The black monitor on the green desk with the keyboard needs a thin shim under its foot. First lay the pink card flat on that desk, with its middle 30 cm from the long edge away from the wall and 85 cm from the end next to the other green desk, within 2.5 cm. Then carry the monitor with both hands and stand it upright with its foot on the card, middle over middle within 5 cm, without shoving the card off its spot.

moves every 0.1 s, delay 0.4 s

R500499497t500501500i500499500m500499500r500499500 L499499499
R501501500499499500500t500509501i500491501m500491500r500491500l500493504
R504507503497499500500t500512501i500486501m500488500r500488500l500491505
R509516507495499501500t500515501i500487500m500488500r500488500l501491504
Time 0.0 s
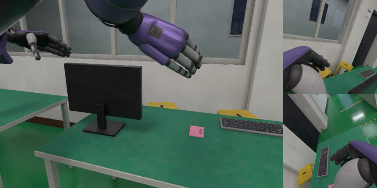C517 R533515443530544585585528456168t526481716i537682718m507683719r478684713l451681680e504468279 L367522533572558461443517420168t526518716i537318718m507317719r478316713l451319680e238584491

R513525510492498501500t500513500i500489500m500488500r500488500l501491504e519509534
R515529512491497502500t500513500i500488500m500488500r500488500l500494503e518508536
R515529512491497502500t500512500i500488500m500488500r500488500l500495503
R515528511491497502500t500513500i500488500m500488500r500488500l500493503e519515536
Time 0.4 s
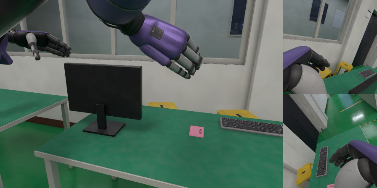C517 R534518445529547584586526456152t526492717i537669720m507673719r478673713l451673684e505469280 L366522533572558461443517420168t526518716i537318718m507317719r478316713l451319680e237584491

R514526510492497501500t500512500i500488500m500488500r500488500l500491503e519521534
R513524509493497501500t500510500i500488500m500488500r500488500l500489503e515515533
R512524510493497501500t500510500i500488500m500488500r500488500l500485501e510501534 L500499498
R512524511493497501500t500509500i500488500m500488500r500488500l500488500e506488536
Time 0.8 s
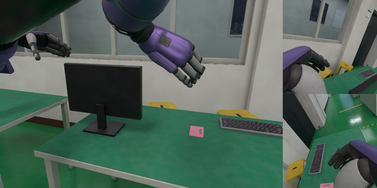C517 R540531450524560577586523455120t526509718i537654719m507657719r478657713l452664688e510470289 L367522533572558461443517420168t526518716i537318718m507317719r478316713l451319680e237585490

R513525512493497501500t500509500i500495500m500488500r500488500l500490499e503481539
R514527513493497501500t500509500i500495500m500495500r500495500l500490500
R515528513492497501500t500502500i500496500m500495500r500496500l500495500
R514529514492497501500t500502500l500496500
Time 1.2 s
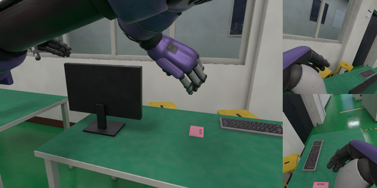C517 R545543456520570569588518455090t527524718i537638719m507641719r478641713l452647691e515476299 L367522533572558461443517420168t526518716i537318718m507317719r478316713l451319680e237585491

R514528514492497501500t500501500m500499500l500498500
R515529514491497501500t500510499i500495499m500498499
R515529514491496502500t500502500i500499500m500499500
R515529515491496501500i500501500m500500501
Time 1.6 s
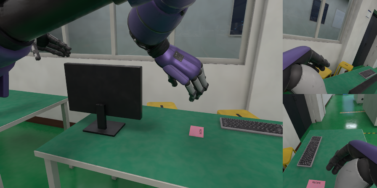C517 R552556462516579559589515456073t526531718i537631719m507631719r478632713l452637691e515468312 L367522533572558461443517420168t526518716i537318718m507317719r478316713l451319680e237585490

R515528514492497501500m500501500
R514528515492497501500
R515529515492497500500i500501500
R515529516492497500500
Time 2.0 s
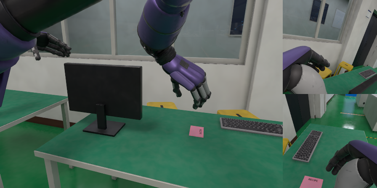C517 R558571468511588547590511458066t526536717i537628719m507629719r478631713l452635691e514461329 L367522533572558462443517420168t526518716i537318718m507317719r478316713l451319680e237585490

R515530516492497500500
R514529517492496500500e493519559
R515530516491497499500e492525560
R515530516492497499500e490527560
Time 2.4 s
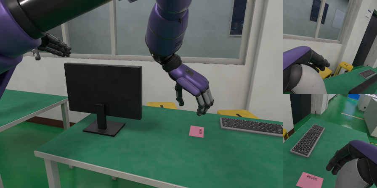C517 R564585474506594533591508460070t526534718i537630719m507630719r478631713l452635691e512460349 L367522533572558461443517420168t526518716i537318718m507317719r478316713l451319680e237585490

R515530516492497499500e488530559
R515530516492497499500
R513528516493497499500
R512526514494497499500
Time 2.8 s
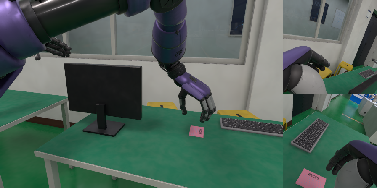C517 R570599480502598518593505463070t526534718i537630719m507630719r478631713l452635691e510466369 L367522533572558461443517420168t526518716i537318718m507317719r478316713l451319680e237585491

R509519511496497498500
R506512507498498497500
R503504504
R500500501
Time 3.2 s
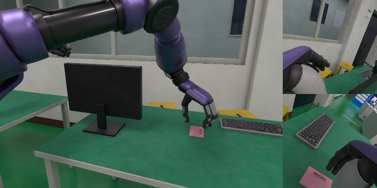C517 R576612486498600504594503466070t526534718i537630719m507630719r478631713l452635691e505477388 L367522533572558461443517420168t526518716i537318718m507317719r478316713l451319680e237584490

hold
hold
hold
R500498499500500500500
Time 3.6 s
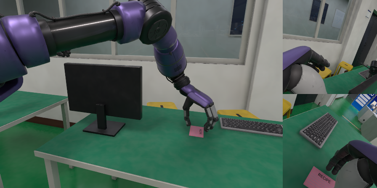C517 R579618489499600499595501468070t526534718i537630719m507630719r478631713l452635691e502485397 L367522533572558461443517420168t526518716i537318718m507317719r478316713l451319680e238584490

hold
R499500498
R499503498
R499504498
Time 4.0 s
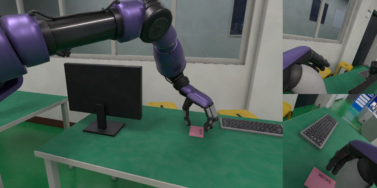C517 R579618489500600500595500468070t526534718i537630719m507630719r478631713l452635691e503484397 L367522533572558461443517420168t526518716i537318718m507317719r478316713l451319680e238584490

R499504498
R499503498500499500500
R499503498e492515518
R500503498e489513522
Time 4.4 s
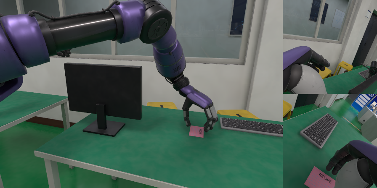C517 R579618489500600500595500468070t526534718i537630719m507630719r478631713l452635691e502485397 L367522533572558461443517420168t526518716i537318718m507317719r478316713l451319680e237584490

R499503499e489513521
R499502499e489514522
R499502498e490516523
R500503498e489516523
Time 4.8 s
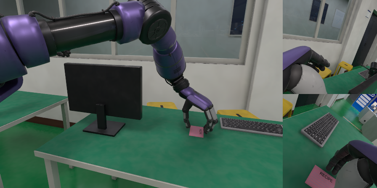C517 R579621489500600500595500469070t526534718i537630719m507630719r478631713l452635691e502485398 L367522533572558461443517420168t526518716i537318718m507317719r478316713l451319680e238585491

R500504499e489517523
R499504498e490517521
R499499498500500500500e498519511 L500499499
Re499520510
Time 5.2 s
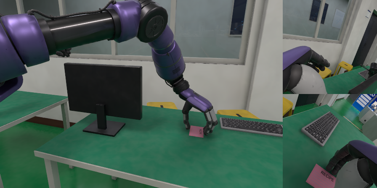C517 R579623489499600500595501469070t526534718i537630719m507630719r478631713l452635691e500484401 L367522533572558461443517420168t526518716i537318718m507317719r478316713l451319680e238584491

hold
hold
hold
hold
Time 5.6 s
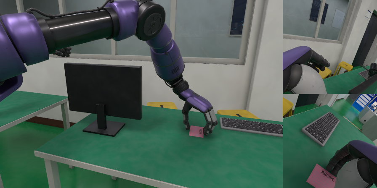C517 R579623489500600501595500469070t526534718i536630719m507630719r478631713l452635691e498483403 L367522533572558461443517420168t526518716i537318718m507317719r478316713l451319680e237584490

Rt500504500i500497500m500497500r500496500l500496500
R499499498499500500500t500512500i500489500m500489500r500488500l500488500
R499500499r500488500l500488500
R499500499t500511500i500488500m500489500r500488500l500488500
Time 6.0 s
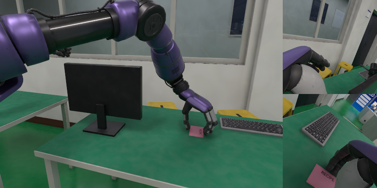C517 R579624489500600500595500469070t526534718i537630719m507630719r478631713l452635691e498483403 L367522533572558461443517420168t526518716i537318718m507317719r478316713l451319680e237585490

Rt500511500i500488500m500489500r500488500l500488500
Rt500501500i500488500m500489500r500489500l500489500
R501499498t500503499i500499500m500499500r500498500l500498500
Rt500507498i500500499m500500499
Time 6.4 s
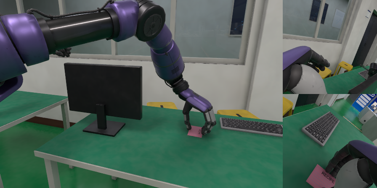C517 R578623489500600500595500469053t526542718i537622719m507621719r478621713l452624691e498484403 L367522533572558461443517420168t526518716i537318718m507317719r478316713l451319680e237585490

Rt501511497i500499498m500501498
R500498498t501510498i500498499
hold
hold
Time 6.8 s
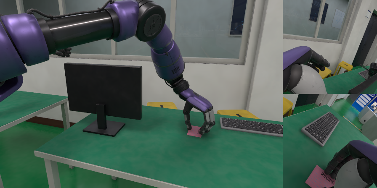C517 R579623489499600500595500469046t526542718i537614720m507615720r478610713l452613691e498484403 L367522533572558461443517420168t526518716i537318718m507317719r478316713l451319680e237585490

hold
R499493498e499516507
R500485497500499500500e503512499
R502476492501496500500e507502491
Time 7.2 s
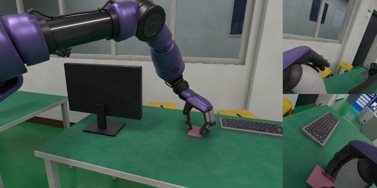C517 R579623489500600499595500469046t526545718i537616720m507618719r478612713l452615691e498484403 L367522533572558461443517420168t526518716i537318718m507317719r478316713l451319680e238585490

R504472486500492500500e509495485
R506477479500487501500e512491476
R508486474500483501500e514492471
R509495471500482501500e516498467
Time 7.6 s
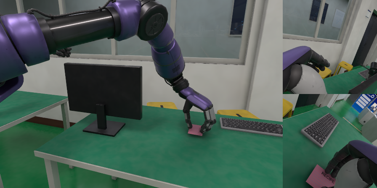C517 R579620489500600499595500470046t526545718i537616720m507618719r478612713l452615691e500483401 L367522533572558461443517420168t526518716i537318718m507317719r478316713l451319680e238585491

R509497471500483501500
R508498472500483501500
R508498472501483501500
R508499471500483501500
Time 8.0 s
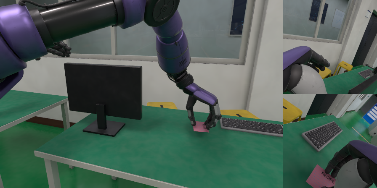C517 R582612480501600499600499491046t526545718i537616720m507618719r478612713l452615691e505473386 L367522533572558461442517420168t526518716i537318718m507317719r478316713l451319680e238584490

R509499471500483501500
R508498471500483501500
R508498471500483501500
R509499471500483501500
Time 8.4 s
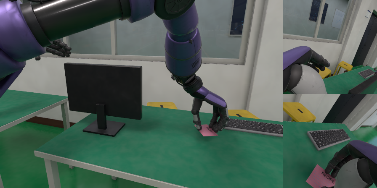C517 R585612469501600500598499519046t526545718i537616720m507618719r478612713l452615691e513470365 L367522533572558461442517420168t526518716i537318718m507317719r478316713l451319680e238585490

R509502471500483501500
R508508473500485501500
R507514475500487501500
R506518482500492500500
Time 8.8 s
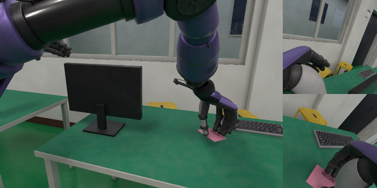C517 R589612458501600499589499546046t526545718i537616720m507618719r478612713l452615691e518473344 L367522533572558461442517420168t526518716i537318718m507317719r478316713l451319680e238585490

R503519489500497500500
R500515494500500500500
R500508497
R500502498
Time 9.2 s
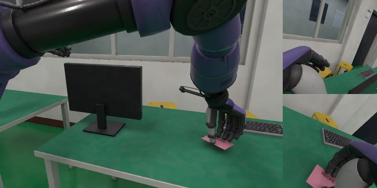C517 R592617448501600500576500565046t526545718i537616720m507618719r478612713l452615691e521480327 L367522533572558461443517420168t526518716i537318718m507317719r478316713l451319680e238585490

hold
hold
hold
hold
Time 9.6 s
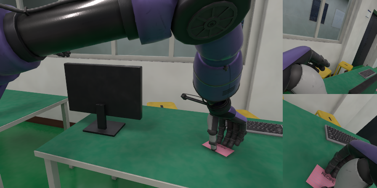C517 R592623447500600500575500566046t526545718i537616720m507618719r478612713l452615691e522484327 L367522533572558461443517420168t526518716i537318718m507317719r478316713l451319680e237585490

R499497496
R499496495
hold
hold
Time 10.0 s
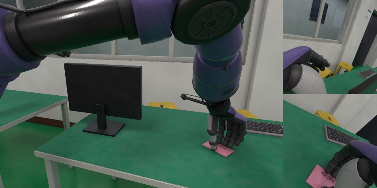C517 R592623447501600500575500566046t526545718i537616720m507618719r478612713l452615691e522484328 L367522533572558461443517420168t526518716i537318718m507317719r478316713l451319680e237584490

hold
hold
R500497497 Le498498502
Le486493506
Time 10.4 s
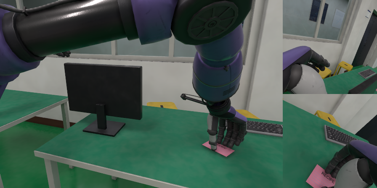C517 R592623447501600500575499566046t526545718i537616720m507618719r478612713l452615691e522484327 L367522533572558461443517420168t526518716i537318718m507317719r478316713l451319680e238585490

Le475488509
Le471485509
Le471484508
Le471484508
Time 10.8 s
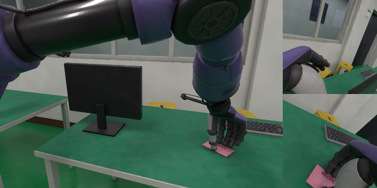C517 R592623447501600500575500566046t526545718i537616720m507618719r478612713l452615691e522484327 L367522533571558461443517420168t526518716i537318718m507317719r478316713l451319680e237584491

Le472483507
Le474482506
Re501501517 Le475481506
Le476480506
